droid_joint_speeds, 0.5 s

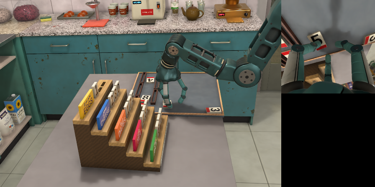R joints -4 16 101 -16 -93 -149, 477 16 38, -17 10 -98, -85 50 19, 46, tips 0 -32 152, 27 16 153, -27 16 152. Torso joints 733. Base. Camera 179 1066 644, 34 -82 -46, -93 -35 -6

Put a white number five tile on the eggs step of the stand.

[-0.10, -0.06, 0.10, -0.04, -0.06, 0.08, 0.68, 0.000, 0.000, 0.000, 0.000, 0.000, 0.000, 0.000, 0.000, 0.000, 0.000, 0.000, 0.000, 0.000]
